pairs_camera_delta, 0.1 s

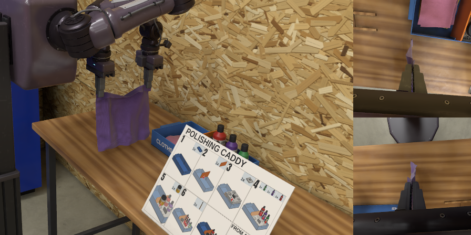R -266 -85 1624, -8 92 39, -64 -35 69, 2. L -108 -124 1750, -8 91 40, 63 36 -69, 2. Base. Camera 846, 8 -92 -39

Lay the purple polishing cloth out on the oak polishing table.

R: position x=+12 y=+14 z=-11 rotation rx=-0.1 ry=+0.0 rz=+0.0 grip=-1 | L: position x=+13 y=+15 z=-12 rotation rx=-0.7 ry=+0.0 rz=-0.1 grip=-2 | base forward=+0 left=+0 turn_left=+0.0
